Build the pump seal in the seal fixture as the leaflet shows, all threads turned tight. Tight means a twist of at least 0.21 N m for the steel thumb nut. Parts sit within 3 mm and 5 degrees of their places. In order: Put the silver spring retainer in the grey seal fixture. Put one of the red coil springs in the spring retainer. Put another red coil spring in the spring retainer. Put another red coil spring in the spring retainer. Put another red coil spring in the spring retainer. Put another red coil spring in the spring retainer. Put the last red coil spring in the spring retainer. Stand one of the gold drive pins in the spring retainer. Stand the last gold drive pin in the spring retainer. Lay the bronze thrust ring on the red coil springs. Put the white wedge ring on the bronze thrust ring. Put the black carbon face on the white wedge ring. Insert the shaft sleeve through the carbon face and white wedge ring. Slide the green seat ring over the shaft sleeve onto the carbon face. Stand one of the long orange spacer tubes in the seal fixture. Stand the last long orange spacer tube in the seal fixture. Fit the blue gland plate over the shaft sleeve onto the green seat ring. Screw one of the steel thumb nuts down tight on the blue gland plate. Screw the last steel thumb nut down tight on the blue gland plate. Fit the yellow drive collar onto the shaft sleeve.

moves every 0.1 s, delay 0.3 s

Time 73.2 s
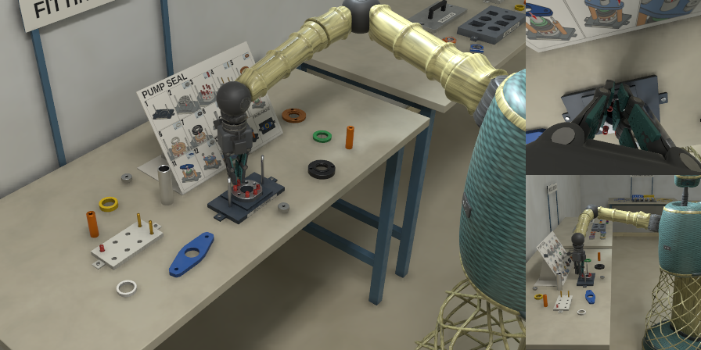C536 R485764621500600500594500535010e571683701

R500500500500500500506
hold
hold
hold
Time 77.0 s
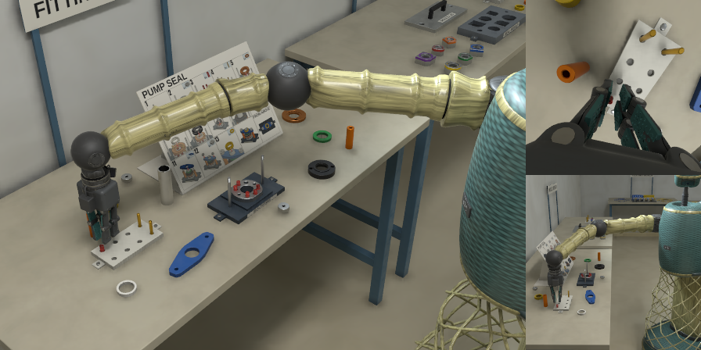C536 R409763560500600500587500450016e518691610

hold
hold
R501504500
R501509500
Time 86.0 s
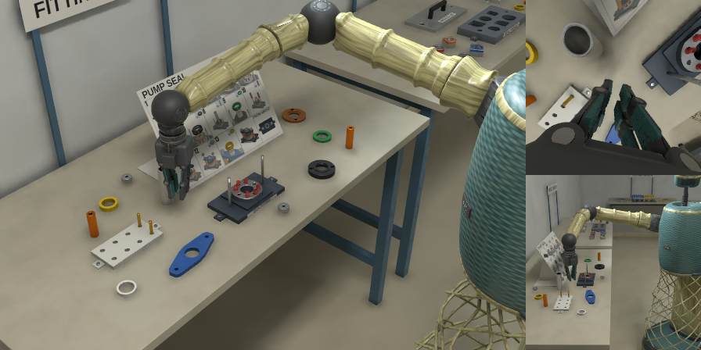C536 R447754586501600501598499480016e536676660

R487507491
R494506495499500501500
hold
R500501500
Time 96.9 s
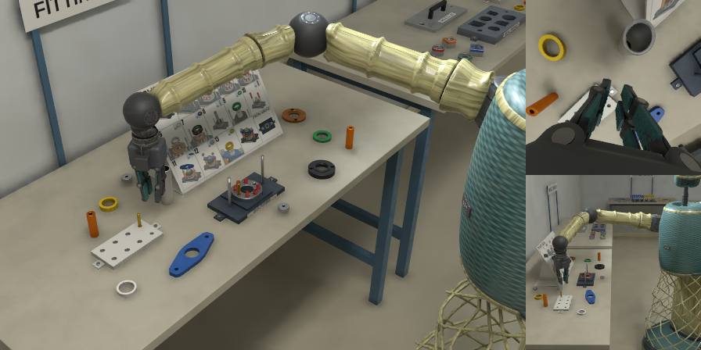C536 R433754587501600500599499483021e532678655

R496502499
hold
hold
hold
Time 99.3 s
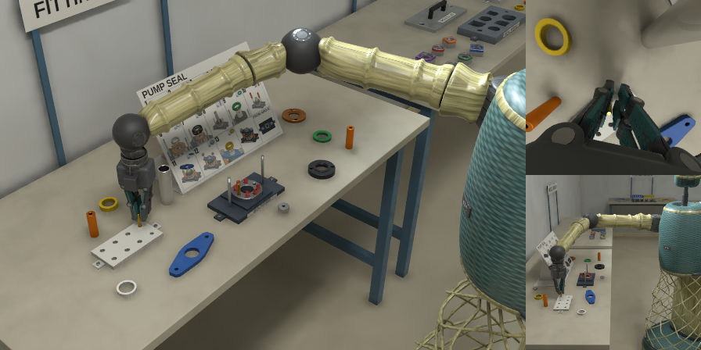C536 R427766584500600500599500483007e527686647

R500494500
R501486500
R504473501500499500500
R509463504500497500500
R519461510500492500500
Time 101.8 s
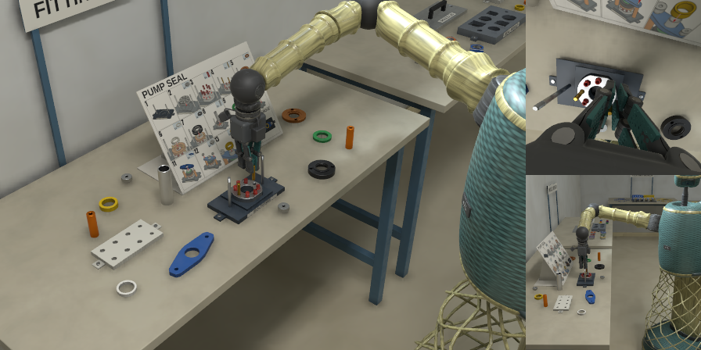C536 R494756621500600500571500570008e577681706

hold
hold
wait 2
R500501499
R501502499
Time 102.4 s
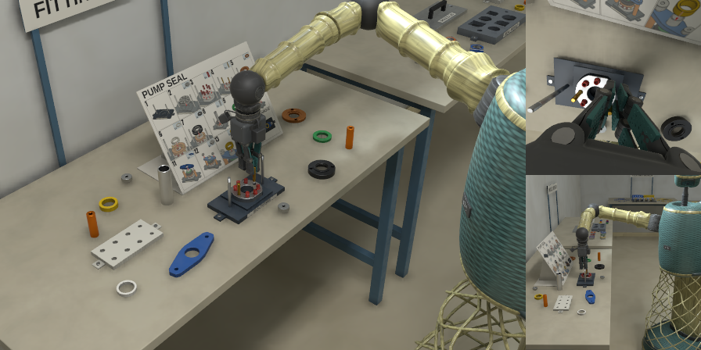C536 R494757621501600500571500570008e577682706

R501504499
R500504499
R500504499
R500504500
R500504500
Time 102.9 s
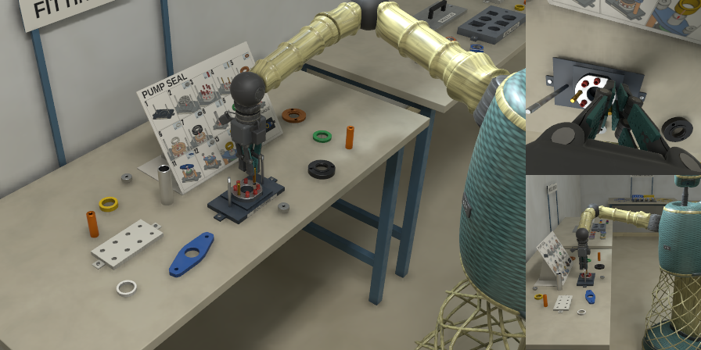C536 R494758621501600500571500570008e577682705

R500504499
R500504499
R500504499
R500503500
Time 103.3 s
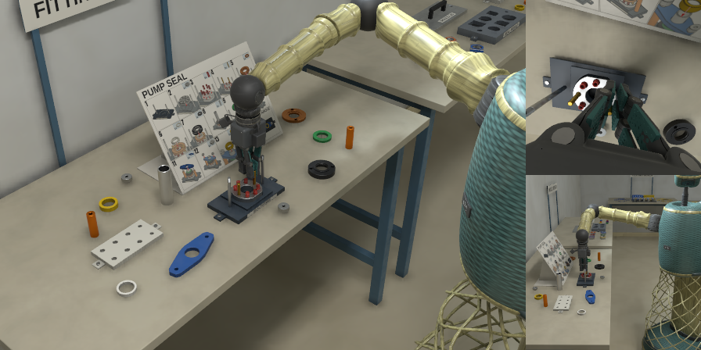C536 R494760621501600500571500570007e577683705

hold
hold
R501500499
hold
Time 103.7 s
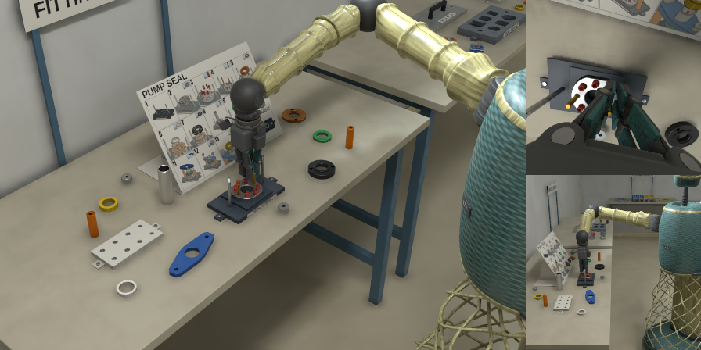C536 R494762621501600500571500570007e577683705

R500500499501500499507
hold
R500500499500500500500
hold
hold
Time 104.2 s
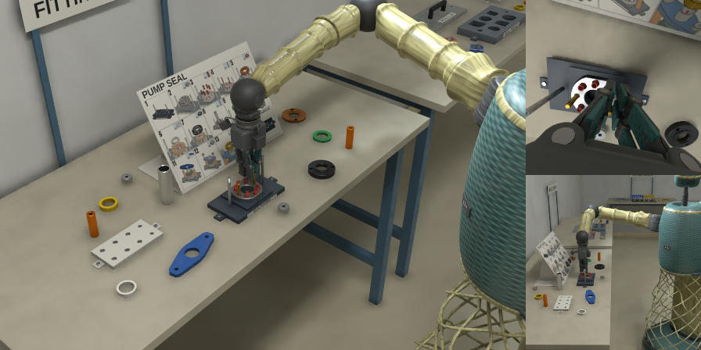C536 R494762621501600501571499570015e576683705

hold
hold
hold
hold
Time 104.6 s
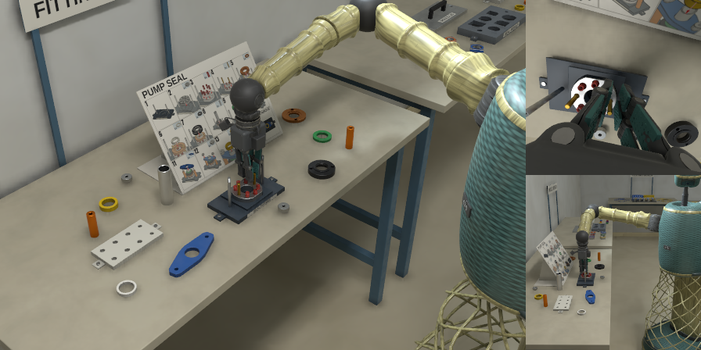C536 R494762621501600500571499570015e576683705

hold
hold
hold
hold
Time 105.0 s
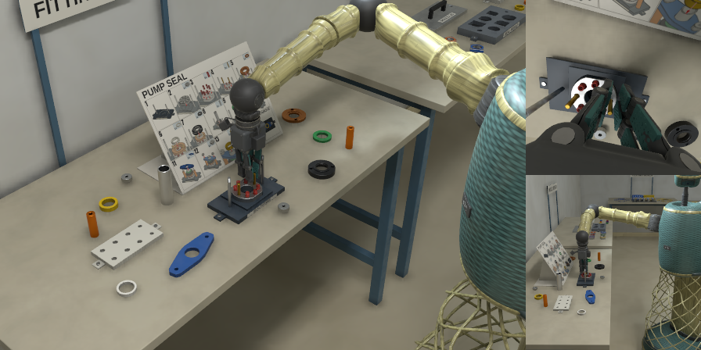C536 R494762621501600500571499570015e576683705

hold
hold
hold
hold
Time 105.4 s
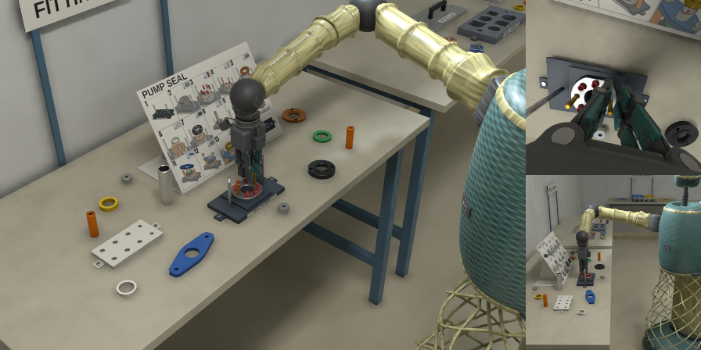C536 R494762621501600500571499570015e576683705

hold
hold
hold
hold
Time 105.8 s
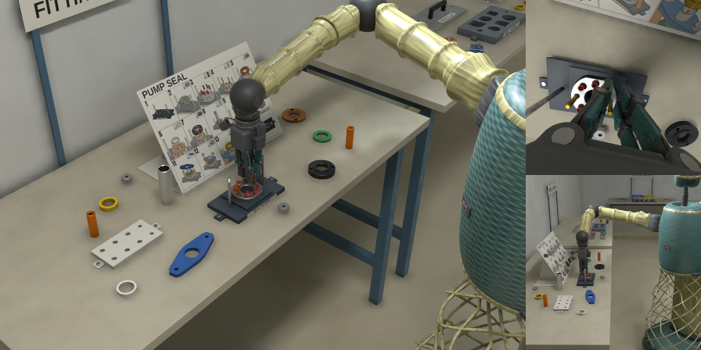C536 R494762621501600500571499570015e576683705

hold
R500493500
R500485500
R501472500
R502461502500501500500
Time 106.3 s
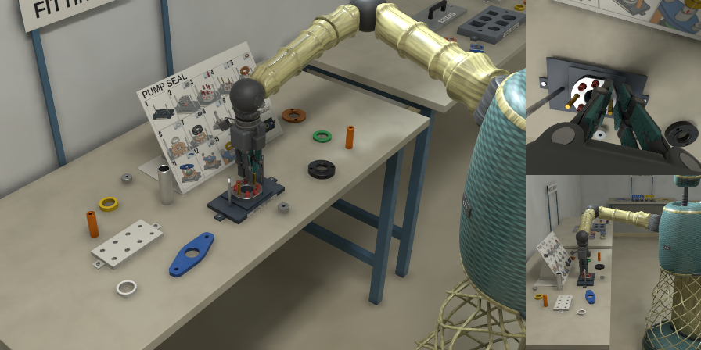C536 R494761621501600500571499570015e576683705

R504456509500502500500e513489506
R507458517500503500500e518492509
R510467527500505500500e524497513
R512478535500507500500e528502515
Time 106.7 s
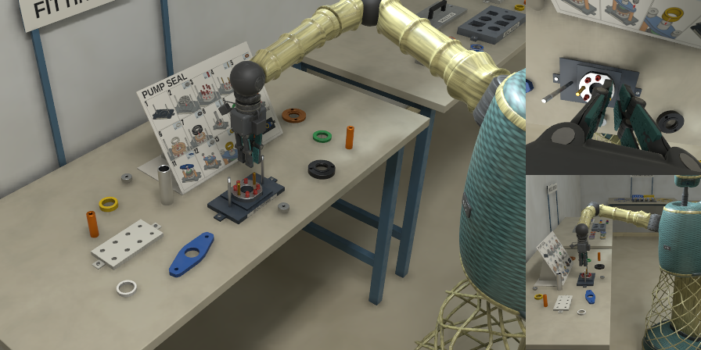C536 R495745623501600500572499569015e580678707

R515492543500508499500e535509519
R517502548500509500500
R517509549501509500500
R517512548501509500500
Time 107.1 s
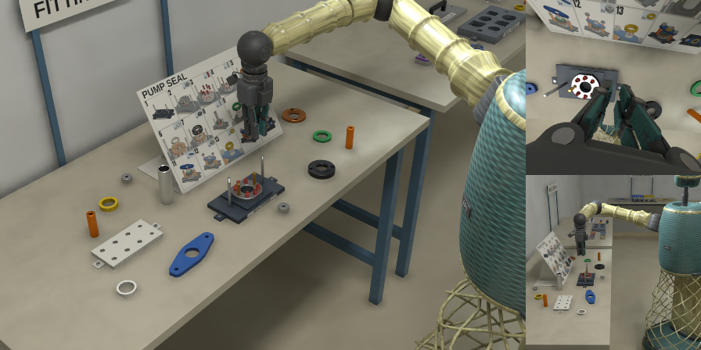C536 R500735638501600500579500562015e593679714

R517513547501509500500
R518513548500509500500
R517513549500509500500
R517513548501509500500
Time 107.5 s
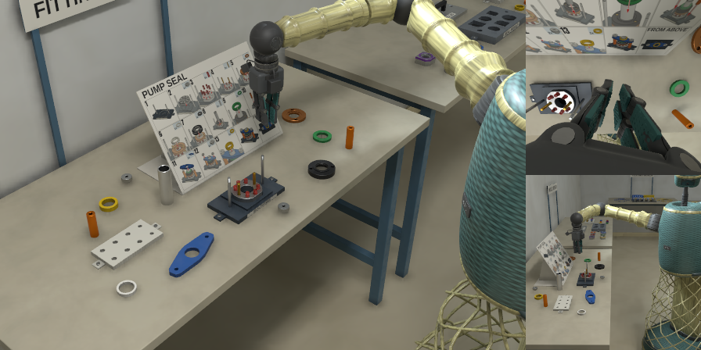C536 R506740657500600500586500552015e606684720

R517513547501509500500
R517513547501509500500
R517513547501509500500
R517514548500509500500
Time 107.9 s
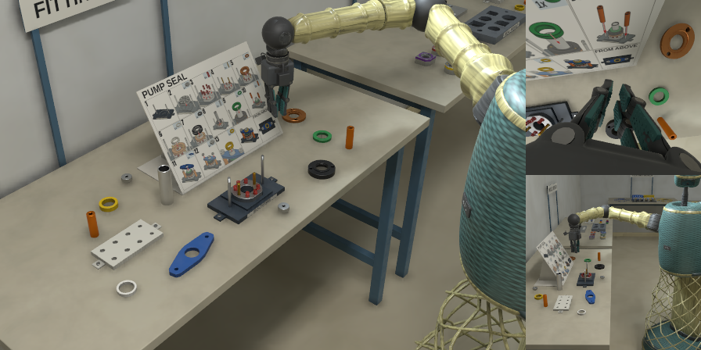C536 R514746679500600500592500539015e623691725

R517516547500509500500
R517520545501508500500
R514524539501507500500
R511526531501506500500
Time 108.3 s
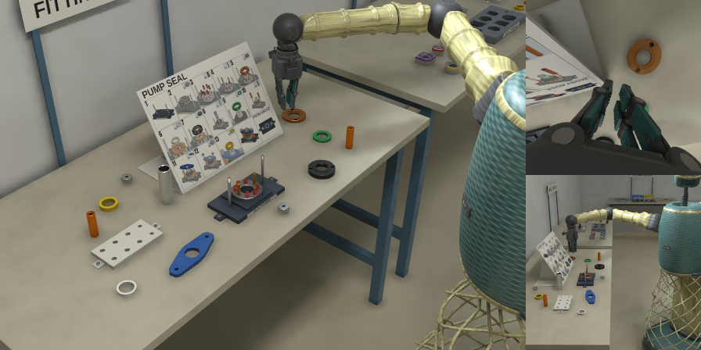C536 R522753703500600499597500524015e640699727

R508525521501504500500
R505522511501503500500
R502515503
R501509499
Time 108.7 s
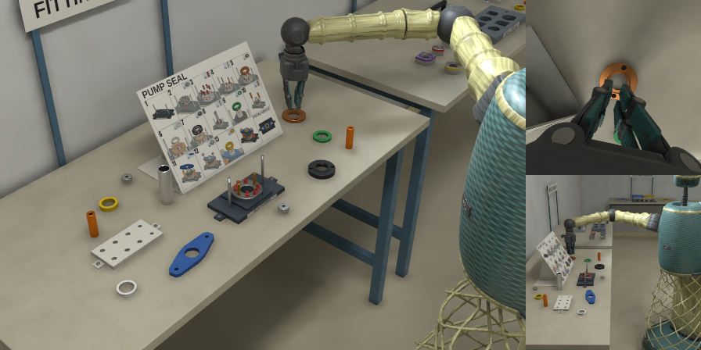C536 R527765718500600499599500516015e647703727

R500503496
R500499495
hold
hold
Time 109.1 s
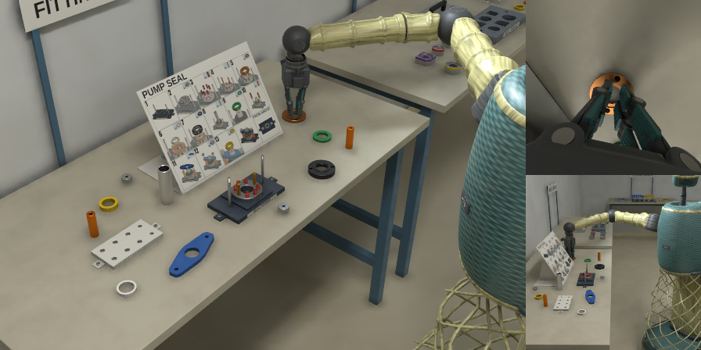C536 R527770720500600500599500514015e647703727

hold
hold
R500500497
R500500496
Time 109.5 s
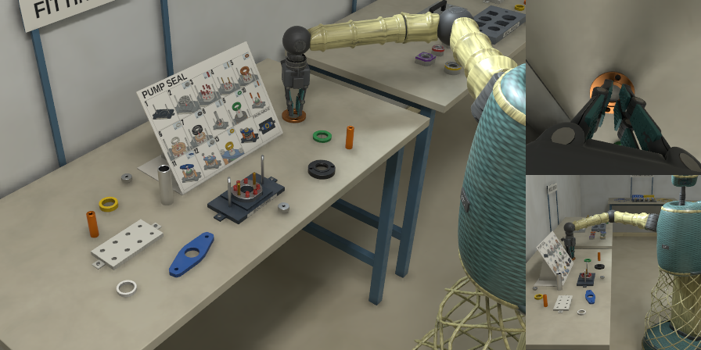C536 R527770719500600500599500514015e647703727

hold
hold
hold
R500501501499500500540
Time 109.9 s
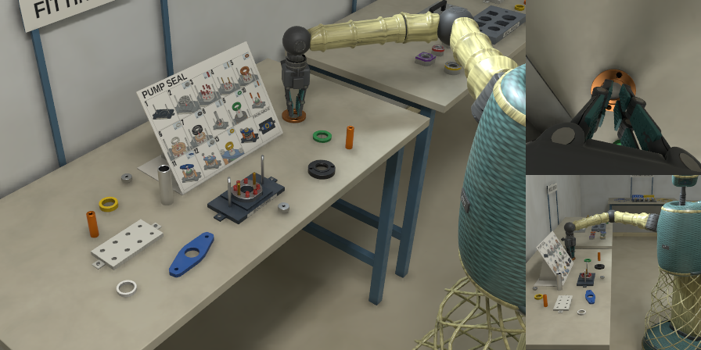C536 R527769718500600500599500514015e647703727

R500501501500500500540
R500502501500500500540
R500502500500500500540
R500501500500500500532
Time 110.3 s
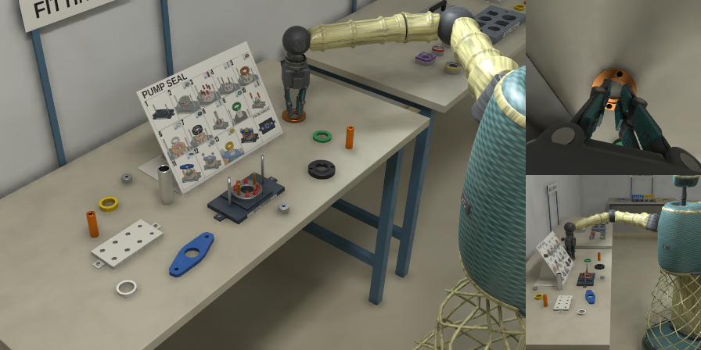C536 R527769718500600500599500514038e647703727

hold
hold
hold
hold
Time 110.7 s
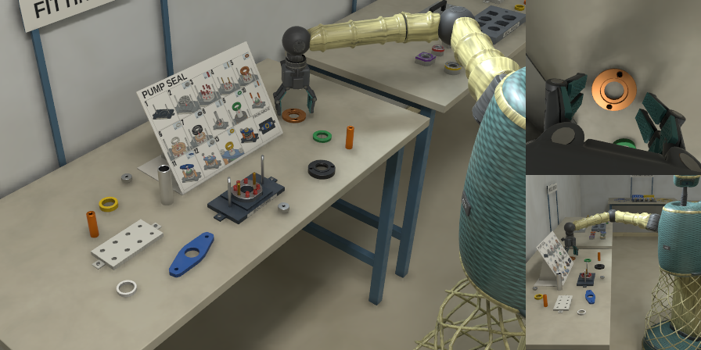C536 R527769718500600500599500514091e647703727

R501500500
hold
R501500500
R501500501
hold
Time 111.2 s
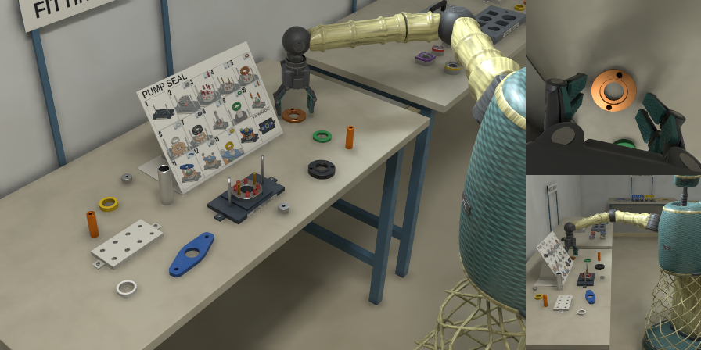C536 R527770719500600500599500514090e647704727

hold
hold
R500503498
R500507498
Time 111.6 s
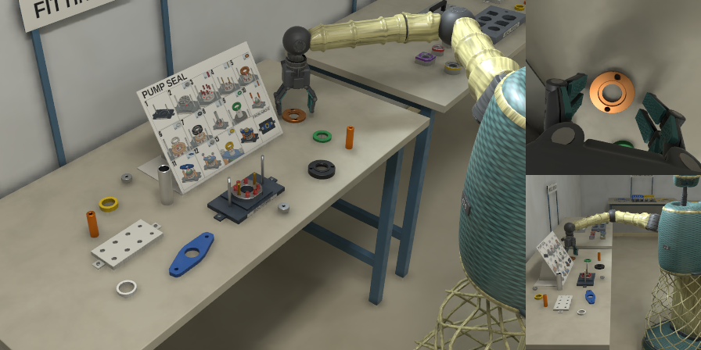C536 R528770719500600500599500514090e647704727

R499509498
R499508498
R500506498
R500504498
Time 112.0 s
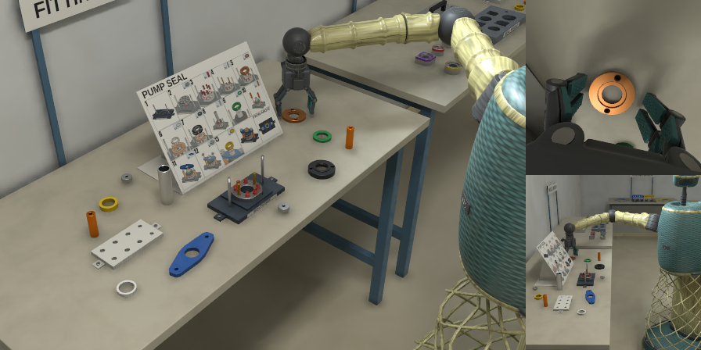C536 R528772719500600500599500514090e647704727

hold
R500501499
hold
hold
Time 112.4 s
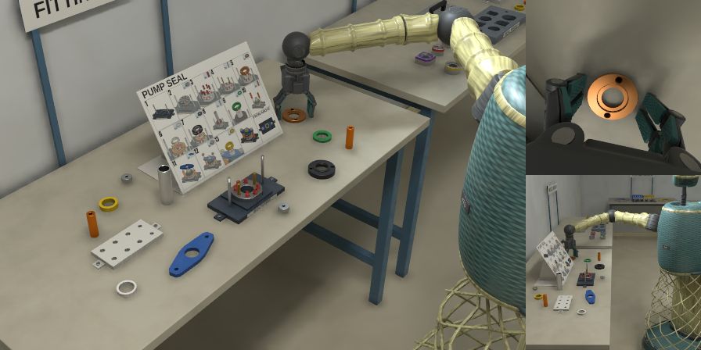C536 R527775719500600500599500514090e647703727

hold
R500500499
hold
R499501498
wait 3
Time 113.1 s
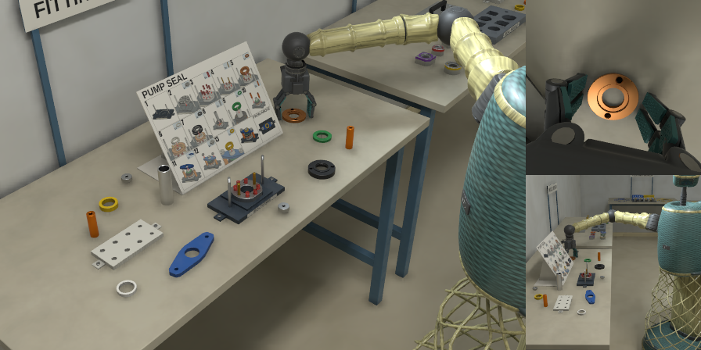C536 R527775719500600500599500514090e647703727

hold
hold
hold
R500500500500500500480
hold
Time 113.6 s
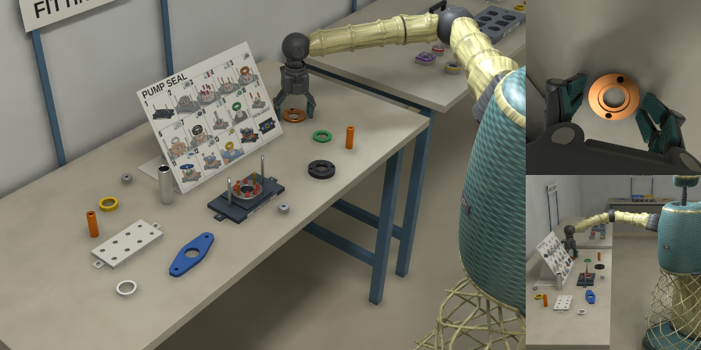C536 R527775719500600500599500514090e646703727

hold
hold
hold
hold
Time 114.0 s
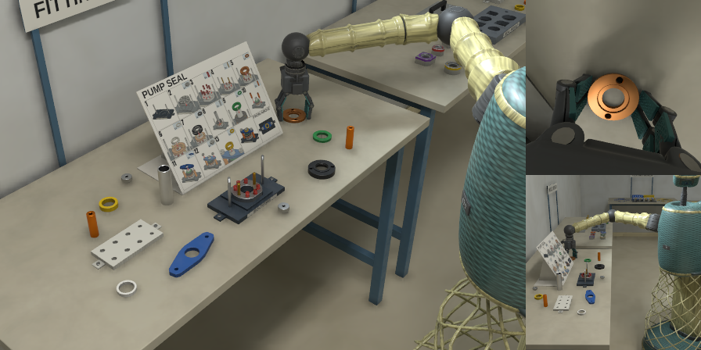C536 R527775719500600500599500514077e646703727

R500492499500500500490
R500483498
R500471496
R500461494500501500500
R497452489500502500500
R495450484500503500500
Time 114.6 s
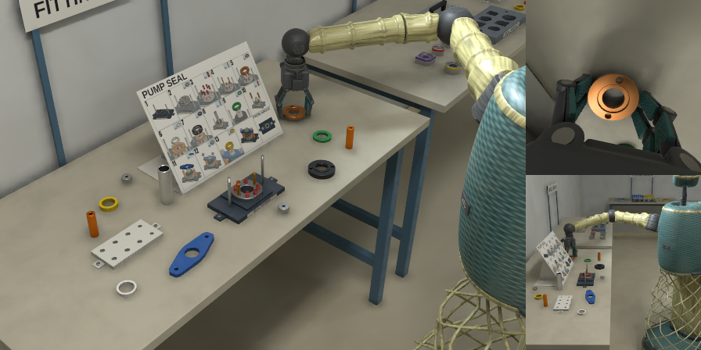C536 R527770719500600500599500514077e647703727

R493451475500505499500
R490454467500506499500
R487462458501508500500
R485471452501510500500
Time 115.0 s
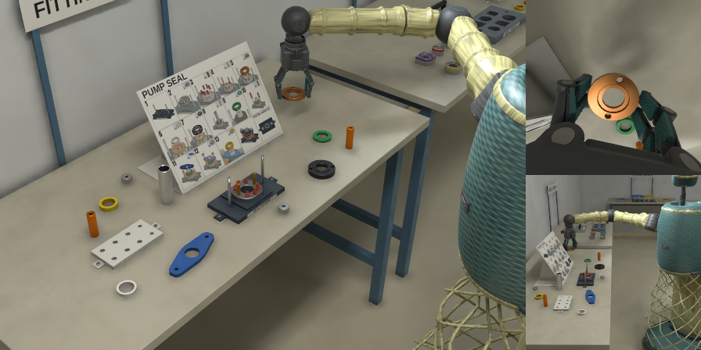C536 R525748714500600499600500509077e644701727

R484481448500510500500
R483489447500511500500
R483496448500511500500e476492497
R483500448499511500500e476494496
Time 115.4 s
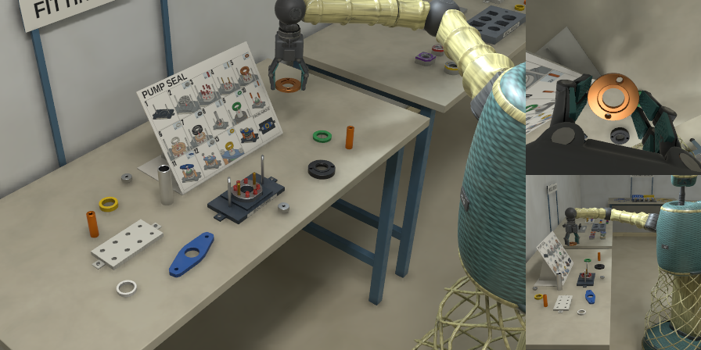C536 R519736695500600500600500495077e632694726

R483503450499511500500e475494495
R483502451499511500500e472491493
R483503452499512500500
R483504454499512501500
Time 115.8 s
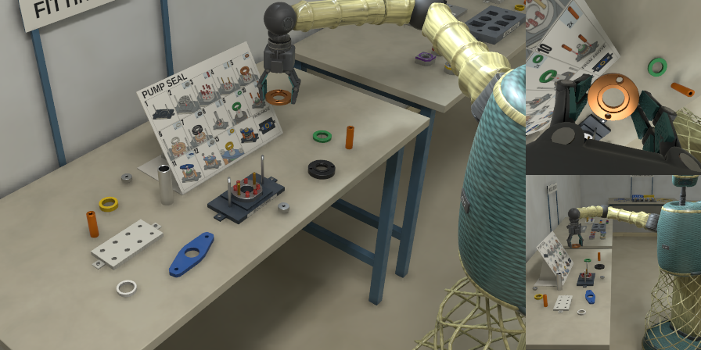C536 R513735674500600501598500480077e622689724

R483505456499511501500
R484506457499511500500
R484507452499511500500
R483507448500511501500
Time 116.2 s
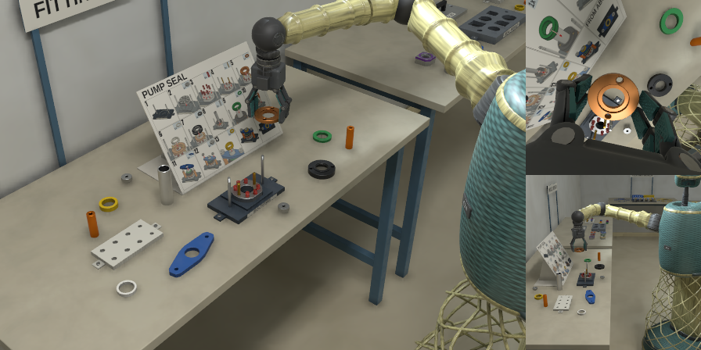C536 R506736651500600501593500463077e607684720

R484509448500511501500e461493479
R485512451500511500500e463496479
R486519458499510500500e466500480
R488523467499508501500
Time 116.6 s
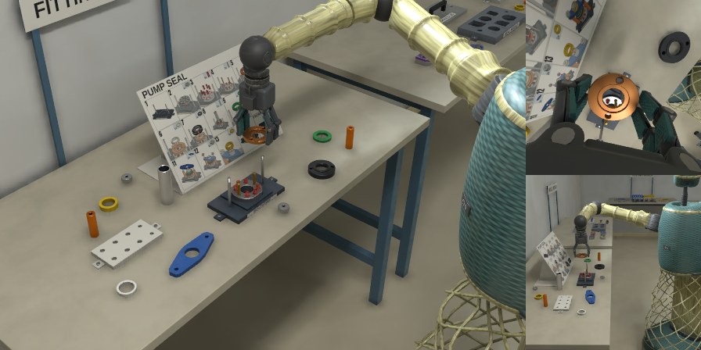C536 R499740631500600501585500448077e589678712

R493524478499505501500
R497522487
R500517495500501500500
R500511499
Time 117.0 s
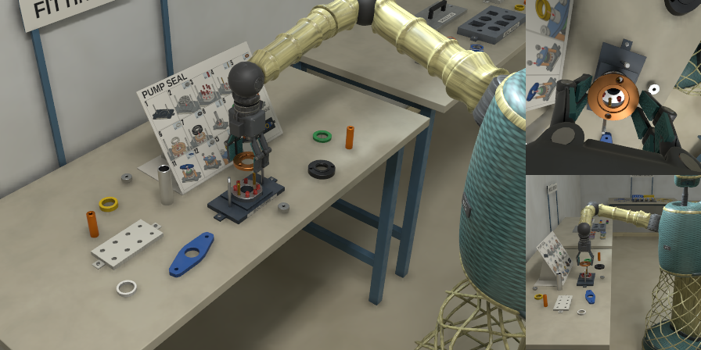C536 R493749613501600500577500436077e574677703

R500504500
hold
hold
hold
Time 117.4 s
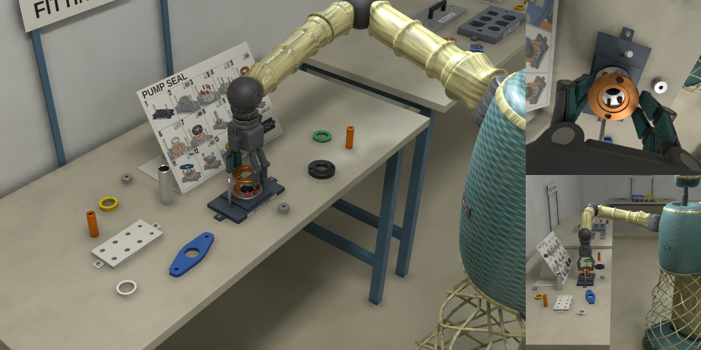C536 R493756611501600500576500435077e570679700

hold
hold
hold
R500498500
hold
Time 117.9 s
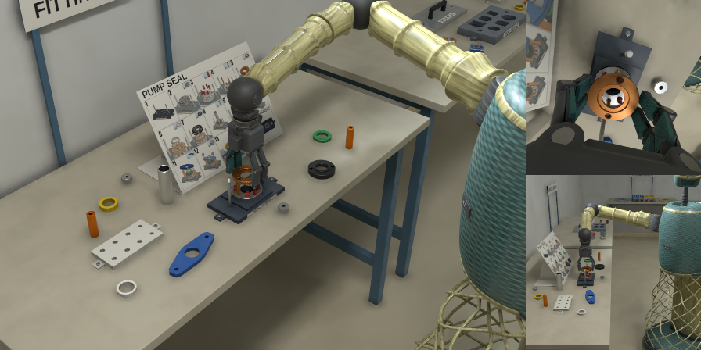C536 R493756611501600500576500435077e570679700

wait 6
R501501500500499501500
R500503500
R500504499
R500504499
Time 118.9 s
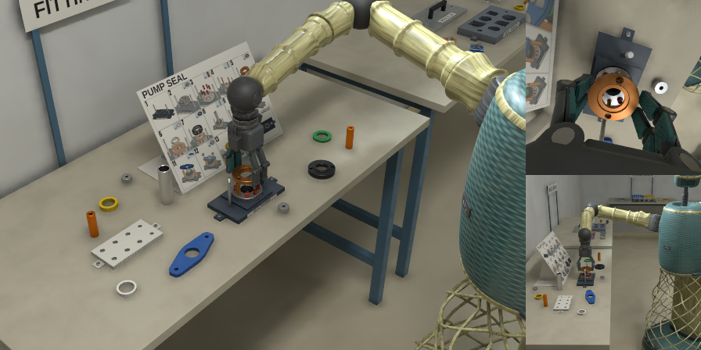C536 R493756611500600500576500435077e571679701

R501504499
R501504499
R500504499
R500504500
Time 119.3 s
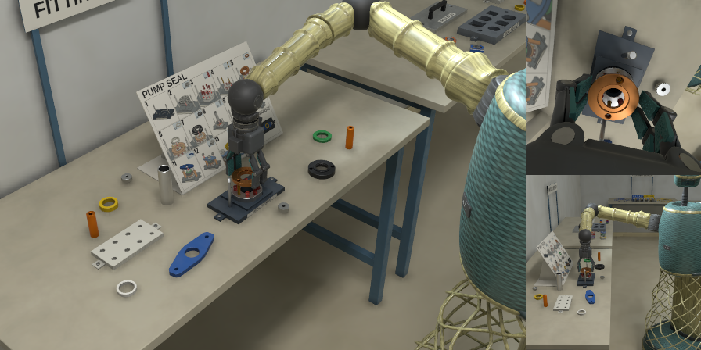C536 R493758611500600500577500436077e571680701

R501504500
R501503499
R500503499
R500504499
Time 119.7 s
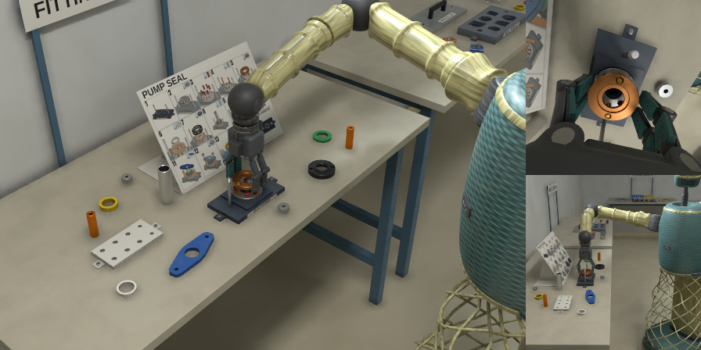C536 R493761611500600500577500436077e570681701

R500504500
R501503500
hold
R500500499
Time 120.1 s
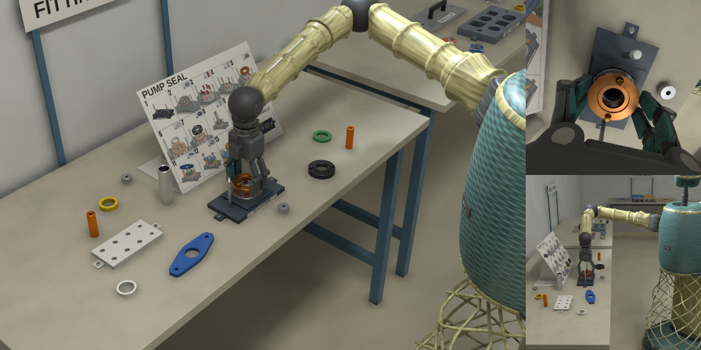C536 R493763611500600500577500436077e570681700

R500500499
hold
R500501499500500500510
R500501499500500500507
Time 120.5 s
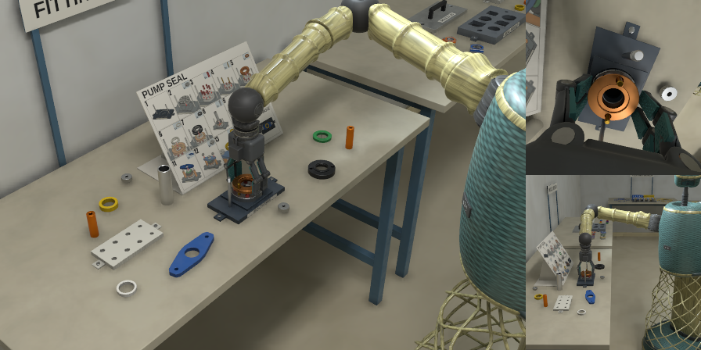C536 R493763611500600500577500436077e570681700

hold
hold
hold
hold
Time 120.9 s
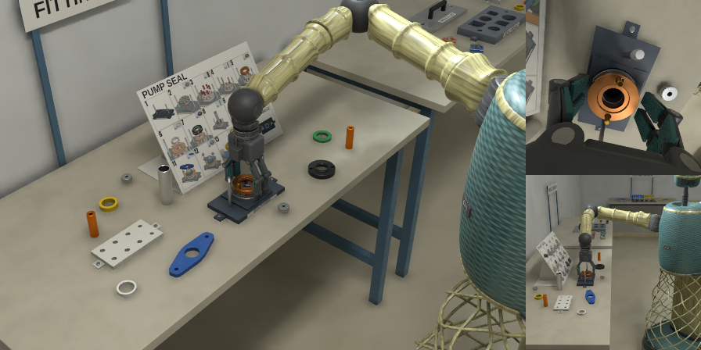C536 R493764611500600500577500436085e570682700

R500492500
R499485498
R495481492e496494496
R489481485e488495490
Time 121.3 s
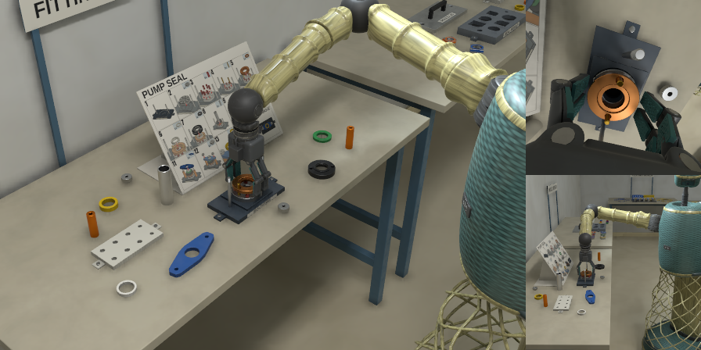C536 R493764611500600500577500436084e570682700

R479486473
R471493463
R467499456
R466503456
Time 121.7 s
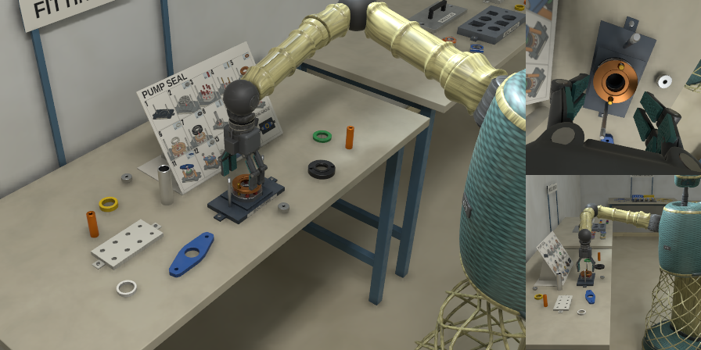C536 R488755605500600500577500436084e564678695

R466505456
R466507457e466505459
R466508456e468507458
R466509456e470509457
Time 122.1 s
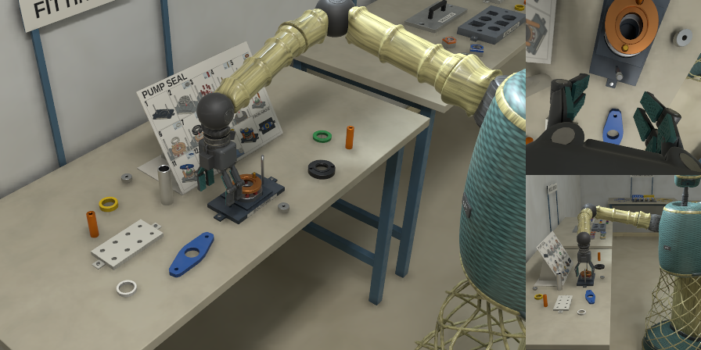C536 R473756586501600500577500436084e547676677

R467509457
R466508457
R466508457
R466509457
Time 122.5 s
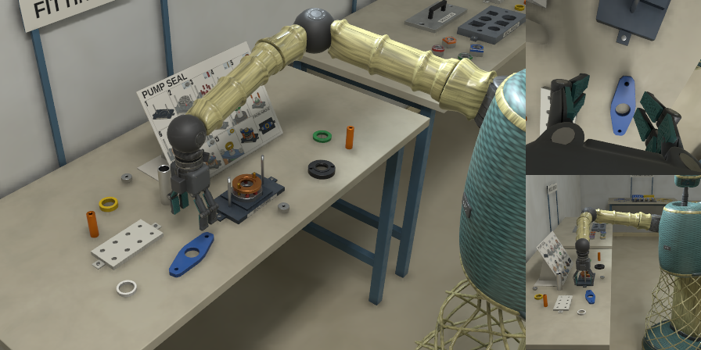C536 R458760566501600500577500436084e533680657

R466509457
R467509458
R468508459
R471508463
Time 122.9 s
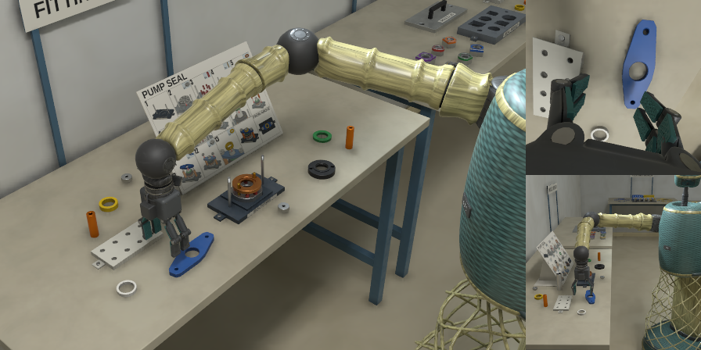C536 R443764547501600500577499436084e523684634

R475507469
R480506476
R487505484
R492503492
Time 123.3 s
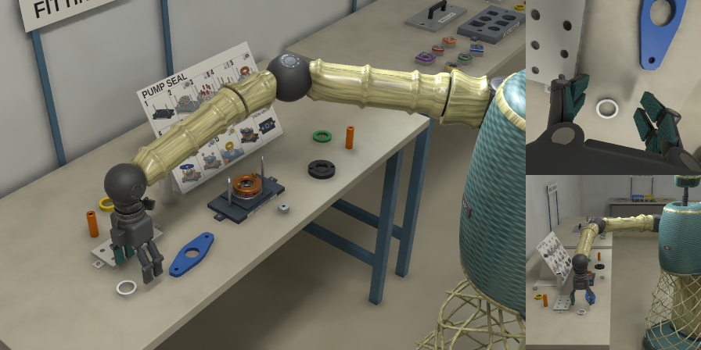C536 R432767532501600500577499436084e519689615

R496501497
hold
hold
hold
